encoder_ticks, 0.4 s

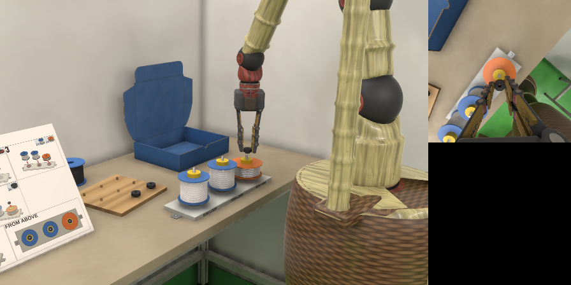R joints 10 13 25 110 0 32 -150, 497 -79 133, -1 0 -100, -64 -77 0, 26. Torso joints 244. Base. Camera -512 947 596, 72 -63 -30, -66 -76 1
2159,2192,2337,3305,2051,2408,337,26,244,0,0,2048

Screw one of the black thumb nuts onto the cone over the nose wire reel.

2162,2198,2336,3297,2051,2410,334,15,244,0,0,2048
